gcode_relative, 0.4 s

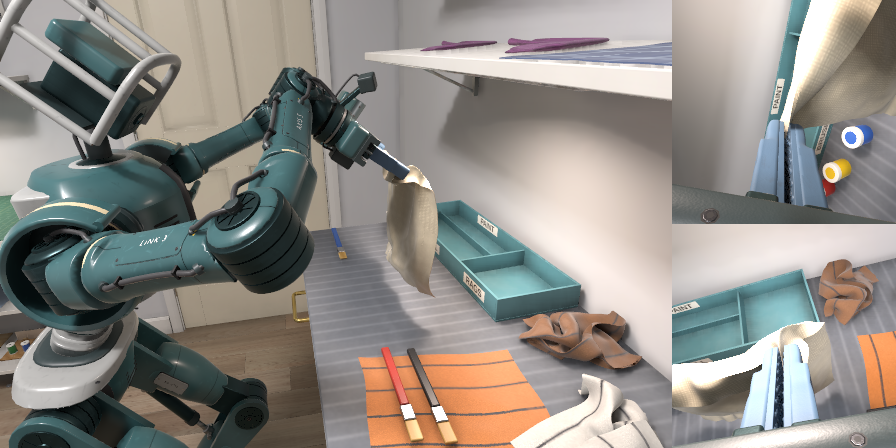R 528 -97 296, 78 2 -63, 1 -100 -1, 3. L 529 85 294, 78 1 -63, -63 -2 -78, 3. Base. Camera 345 -774 498, 9 92 -39, 99 -13 -7

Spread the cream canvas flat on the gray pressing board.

T1 G91 G1 X-0.5 Y0.7 Z2.9 A0.1 B-0.4 C-0.4 S4.4
T2 G91 G1 X0.3 Y1.4 Z2.4 A0.1 B-0.5 C-0.2 S5.0
